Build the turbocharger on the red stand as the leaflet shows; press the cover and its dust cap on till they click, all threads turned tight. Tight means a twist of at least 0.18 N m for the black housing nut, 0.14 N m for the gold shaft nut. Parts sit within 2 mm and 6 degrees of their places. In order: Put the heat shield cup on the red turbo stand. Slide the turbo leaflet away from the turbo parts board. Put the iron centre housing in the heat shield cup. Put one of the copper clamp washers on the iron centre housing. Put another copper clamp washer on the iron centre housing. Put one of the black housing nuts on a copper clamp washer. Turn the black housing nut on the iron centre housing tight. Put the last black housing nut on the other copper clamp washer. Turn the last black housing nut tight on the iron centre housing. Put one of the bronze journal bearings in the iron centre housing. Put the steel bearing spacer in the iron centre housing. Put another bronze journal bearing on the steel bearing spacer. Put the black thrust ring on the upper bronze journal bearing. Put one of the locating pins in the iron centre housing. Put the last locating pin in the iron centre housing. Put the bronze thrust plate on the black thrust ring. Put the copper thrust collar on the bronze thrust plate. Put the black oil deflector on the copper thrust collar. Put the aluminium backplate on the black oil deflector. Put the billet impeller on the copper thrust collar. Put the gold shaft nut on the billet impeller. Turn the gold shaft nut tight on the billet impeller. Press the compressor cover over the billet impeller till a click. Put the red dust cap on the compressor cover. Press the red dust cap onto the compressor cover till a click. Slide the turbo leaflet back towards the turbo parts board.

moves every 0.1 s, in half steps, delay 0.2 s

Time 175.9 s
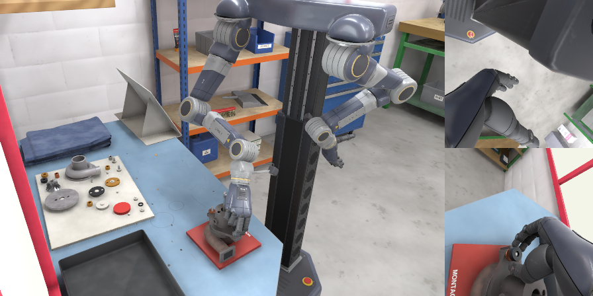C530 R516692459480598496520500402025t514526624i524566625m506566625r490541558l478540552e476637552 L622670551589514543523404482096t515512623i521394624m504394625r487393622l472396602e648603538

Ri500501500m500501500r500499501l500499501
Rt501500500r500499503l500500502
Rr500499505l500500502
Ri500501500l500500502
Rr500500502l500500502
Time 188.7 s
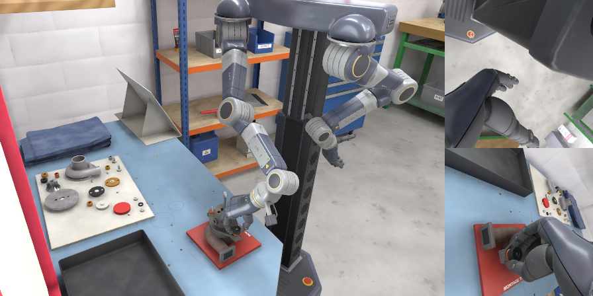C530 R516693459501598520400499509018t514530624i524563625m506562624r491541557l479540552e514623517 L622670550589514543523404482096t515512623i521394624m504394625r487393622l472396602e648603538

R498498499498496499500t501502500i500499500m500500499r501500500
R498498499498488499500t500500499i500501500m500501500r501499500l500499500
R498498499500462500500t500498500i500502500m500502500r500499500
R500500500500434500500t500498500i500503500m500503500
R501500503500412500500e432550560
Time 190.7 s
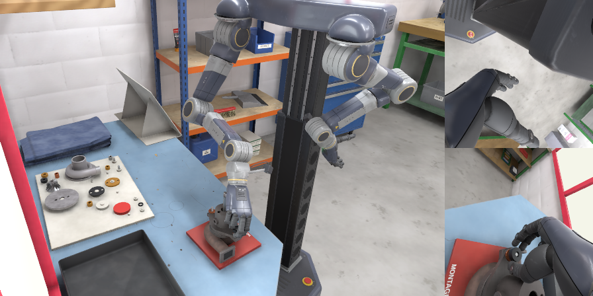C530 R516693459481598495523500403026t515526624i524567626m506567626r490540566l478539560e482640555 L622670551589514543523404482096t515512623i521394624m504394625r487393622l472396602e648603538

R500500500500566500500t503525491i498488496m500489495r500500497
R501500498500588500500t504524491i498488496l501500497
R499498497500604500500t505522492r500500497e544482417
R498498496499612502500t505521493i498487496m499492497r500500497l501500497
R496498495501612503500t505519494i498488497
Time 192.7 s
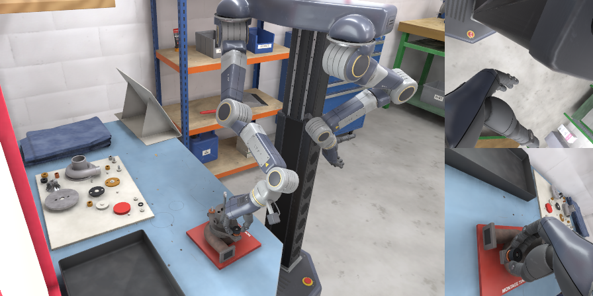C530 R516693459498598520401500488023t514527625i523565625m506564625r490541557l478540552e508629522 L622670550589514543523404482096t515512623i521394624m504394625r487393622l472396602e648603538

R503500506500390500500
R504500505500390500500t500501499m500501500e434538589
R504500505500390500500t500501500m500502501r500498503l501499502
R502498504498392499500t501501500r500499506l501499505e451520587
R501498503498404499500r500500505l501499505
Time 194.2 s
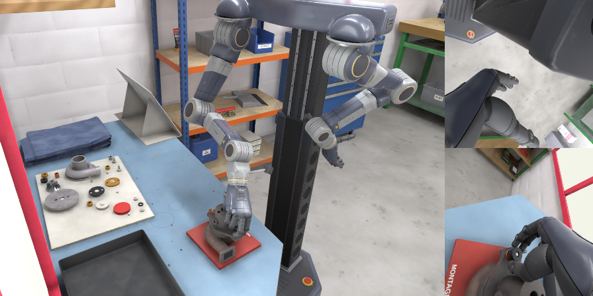C530 R516693459481598496521500402021t515529624i524564625m506564625r490540566l479539560e483641556 L622670551589514543523404482096t515512623i521394624m504394625r487393622l472396602e648603538

R501500498500588500500t502520494i498490497m500492497
R498500496500604500500t503519494m500493497r500500497
R498500496501610503500i498489497m500493497r499500497l501501497
R495498497501610503500t504516495i499491497m500495498e559460400
R495498497500612500500t504514496i499492498m500496499r500500497
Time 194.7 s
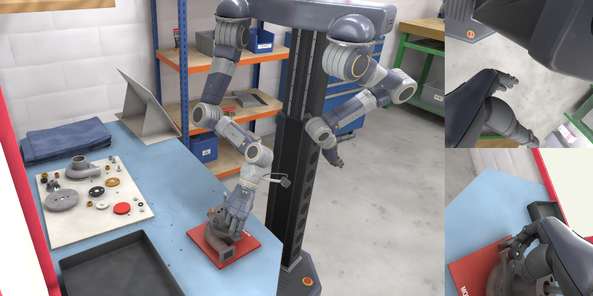C530 R516693459484598510448500415017t513530624i523563625m506562624r491540562l479539556e495639539 L622670551589514543523404482096t515512623i521394624m504394625r487393622l472396602e648603538

R495498497500610500500t504513497i499494498m500497499r500501497l500500498
R496498500500596500500t505512497i499495499m500498499l500500498
R496498500500578500500t505510497i499496499m500498499r500501498l500500498
R496498500500546500500t505508498i499496499m500499499r500501498l500501498
R497500501500516500500t505507499i499497499m500499500l500501499
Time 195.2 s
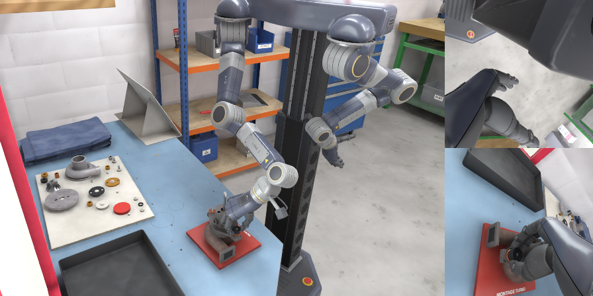C530 R516693459499598520400500495018t513530624i524563625m506562625r490541558l479540553e513625518 L622670550589514543523404482096t515512623i521394624m504394625r487393622l472396602e648603538

R497498501r499501500
Rt504509498i499495499m500498500
Rt503506498i500496499r500501500
R498500499500496500500t501502500i500499500m500500499r500500499
R498500499500488500500t500499500i500501500m500501500
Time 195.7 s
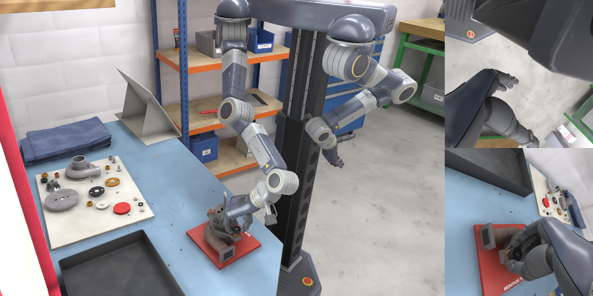C530 R516693459501598520400500509019t514529624i523564625m506562625r490542557l478541552e514623517 L622670551589514543523404482096t515512623i521394624m504394625r487393622l472396602e648603538

R498500499499462497500t500498500i500503500m500503500r500499500
R499500502499434497500t500497500i500504500m500504500
R501500503500412500500i500503500e434550561
R503500506500398500500
R505502507500392500500
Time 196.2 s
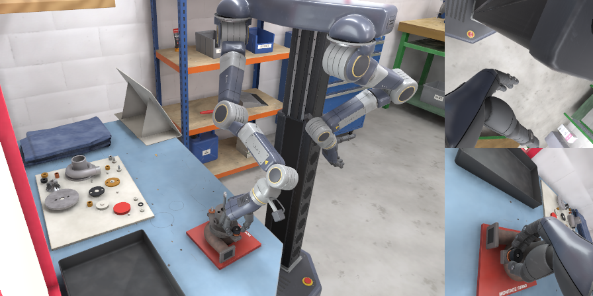C530 R516693459495598519404500472026t514526625i524567626m506566625r490541557l478541551e504632526 L622670550589514543523404482096t515512623i521394624m504394625r487393622l472396602e648603538

R503500506500390500500
R502498504500390500500r500500503l500499504e445530595
R502498504498392499500t501501500r500499504l500499503
R502500504498404499500r500501505l501499506e460510569
R501498503498422499500r500499505l501499504
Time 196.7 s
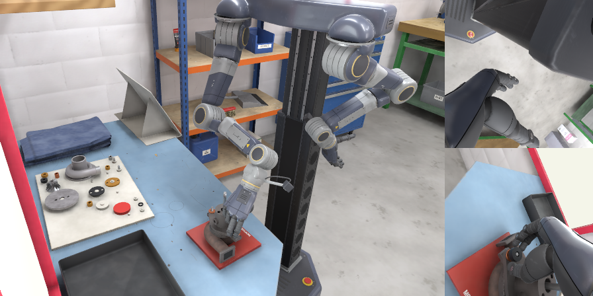C530 R516693459481598506476501403027t514525625i524568626m506567625r490541558l478540553e489642551 L622670551589514543523404482096t515512623i521394624m504394625r487393622l472396602e648603538

R497498501500454500500r500499504l501499504
Rm500501501r500499503l500500502
Rr500500502
R499500502l500500501
Rt500505500i500495500m500495500
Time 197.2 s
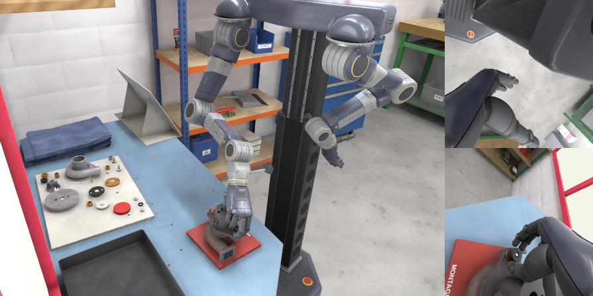C530 R517693459481598496523500403027t515526625i524568626m506568625r490540565l479539559e483641556 L622670551589514543523404482096t515512623i521394624m504394625r487393622l472396602e648603538

R499500502500504500500t501510498i500495499m500495498l501500500
R499500502500512500500t500504500i500497500m500496500
R500500500500536500500t501511497i499496499m500496498r500500499l500500499
R501500498500566500500t501517495i499493498m500493498r500500497l500500497
R499500497500590500500t502515495e534492441
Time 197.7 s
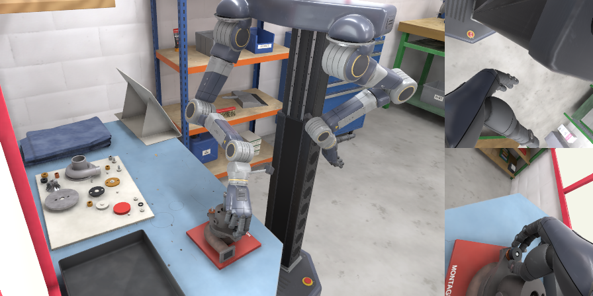C530 R516693459480598497515500401021t515529625i524565625m506564625r490540566l479539559e486642555 L622670551589514543523404482096t515512623i521394624m504394625r487393622l472396602e648603538

R498500496500604500500t502514496i499492498r500500497
R496500495499610502500t503512497i499493498r500500497l501501498
R495500497501610503500t503512497i499494498m499496498l501501498
R494498499502610501500t503511497i499496499m499497499r500500497l501501498
R494498499500610500500t503510498m500498500r500500497l500500498
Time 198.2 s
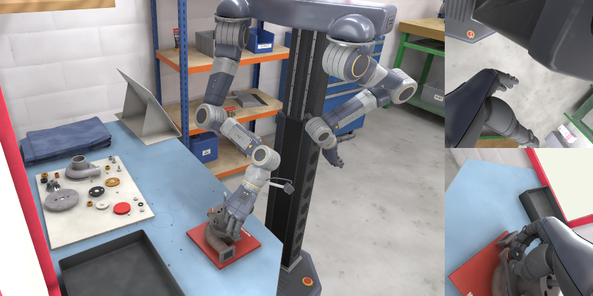C530 R516694459486598513431500428018t514529624i524563625m507562625r490540561l479540556e499637534 L622670551589514543523404482096t515512623i521394624m504394625r487393622l472396602e648603538

R494498499500598500500t503509498i499497500m500499500l500500498
R495498501502578501500t504508498i499498499r500501498l500500498
R496498502502546501500t504507498m500499499l500501499
R496500502500516500500t504506499i500499500m500500499r499502500l500501500
Ri500498500r499501501l500500501
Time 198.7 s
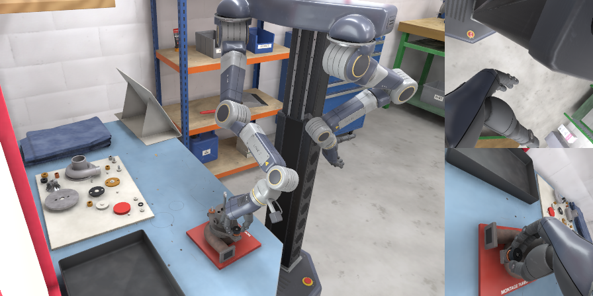C530 R516693459501598520400500506019t514529624i524563625m506562625r491540558l479540553e515624517 L622670550589514543523404482096t515512623i521394624m504394625r487393622l472396602e648603538

Rt503509498i499496499m500498499
Ri499496499m500497499
R497500501501496498500t500503500i500499500m500499500r500501500
R497500501501488498500t500499500i500501500m500501500r500500499l500500499
R497500501498462499500t500497500i500502500m500502500e466528526
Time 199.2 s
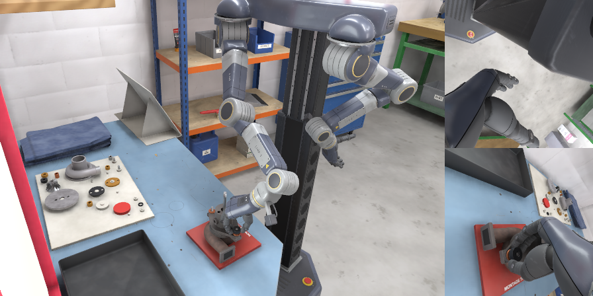C530 R517693459501598520400499509019t515529624i524564625m506563625r490541558l478541553e515624517 L622670551589514543523404482096t515512623i521394624m504394625r487393622l472396602e648603538

R499500502498434499500t500497500i500503500m500503500
R502500504500412500500i500503500
R501500505500398500500
R503500506500390500500e428546588
R504500505498390499500
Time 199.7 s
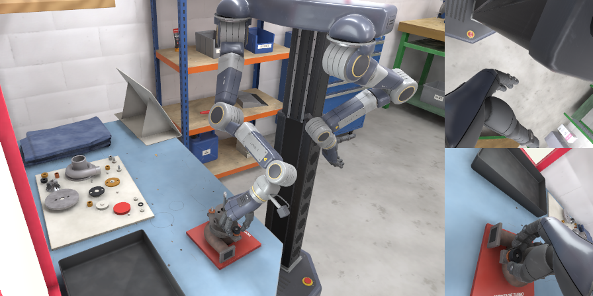C530 R516693459491598518411500454027t515525625i524567626m506566625r490541557l478541552e501635531 L622670550589514543523404482096t515512623i521394624m504394625r487393622l472396602e648603538

R504500505499390497500r500500502l501500501
R502498504500392500500m500501500l501499504e457522589
R501496503497404501500r500499506l500499503
R499498502498422499500r500499504
R497500501500456500500l500500502
